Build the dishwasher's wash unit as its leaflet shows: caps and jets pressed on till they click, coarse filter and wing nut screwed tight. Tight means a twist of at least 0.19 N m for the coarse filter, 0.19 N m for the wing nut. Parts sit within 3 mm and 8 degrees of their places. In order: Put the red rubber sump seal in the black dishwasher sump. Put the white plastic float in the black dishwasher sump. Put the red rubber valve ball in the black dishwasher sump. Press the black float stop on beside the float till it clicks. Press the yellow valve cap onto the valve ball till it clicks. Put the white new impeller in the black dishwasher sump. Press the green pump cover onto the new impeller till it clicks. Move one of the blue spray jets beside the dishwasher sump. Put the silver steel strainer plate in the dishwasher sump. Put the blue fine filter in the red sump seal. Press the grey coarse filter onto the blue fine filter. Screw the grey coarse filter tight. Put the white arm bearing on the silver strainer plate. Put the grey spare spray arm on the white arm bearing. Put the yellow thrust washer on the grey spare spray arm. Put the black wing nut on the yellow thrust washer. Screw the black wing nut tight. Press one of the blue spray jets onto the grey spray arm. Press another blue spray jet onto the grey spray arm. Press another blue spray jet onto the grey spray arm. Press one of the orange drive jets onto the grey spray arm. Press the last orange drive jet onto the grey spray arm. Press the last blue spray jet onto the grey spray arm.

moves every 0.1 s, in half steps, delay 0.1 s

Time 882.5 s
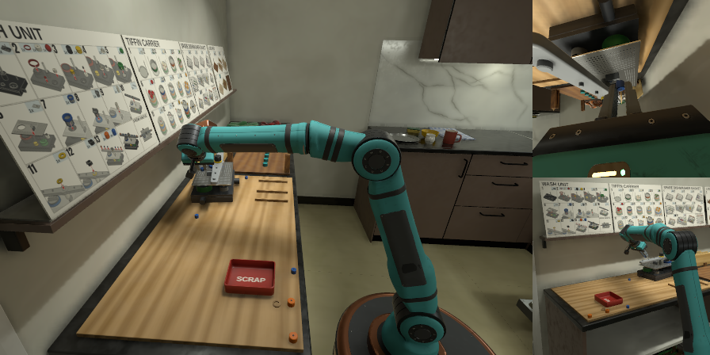C524 R437605501493571570400500490014

R527446615488504500500
R529462617488504500500
R530482619487504498500
R531498616487504498500
R527510603487504498500
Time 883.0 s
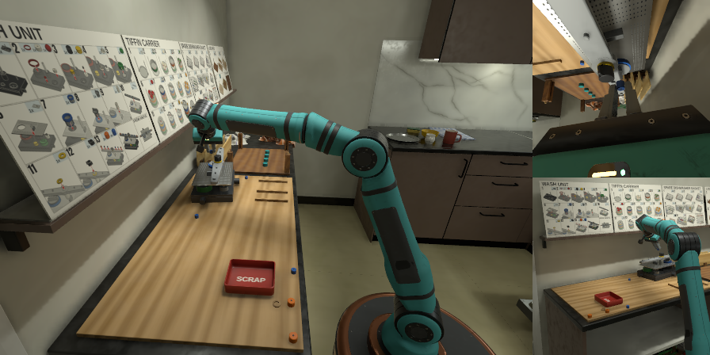C524 R443594526495578562400500493014

R523516583490504500500
R516516554
R510512531496502501500
R506508513
hold
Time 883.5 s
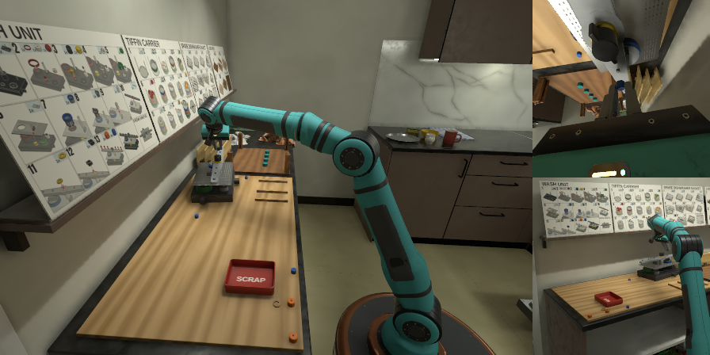C524 R447598543497582557400500495014

R502502502
hold
R502498498
hold
hold
R502510498
